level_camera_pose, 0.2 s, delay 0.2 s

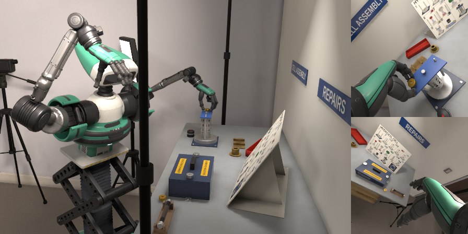R -201 206 1075, -1 100 -1, 97 0 -26, 96, tips 15 -12 123, 21 106 124, 4 106 125, -13 107 122, -28 104 102. L 180 456 1766, 6 100 -3, -91 6 42, 32, tips 14 -23 124, 24 -70 125, 6 -70 125, -10 -40 66, -21 -39 59. Base. Camera 629, 0 28 96, 100 -1 0
R450551519499600499597500474096t500500500i500500500m500500500r500500500l500500500 L545614692506600497409506542032t500500500i500500500m500500500r500500500l500500500 B500500500

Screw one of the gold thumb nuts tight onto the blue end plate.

L545614691499600500401499511032t499500500i500501500
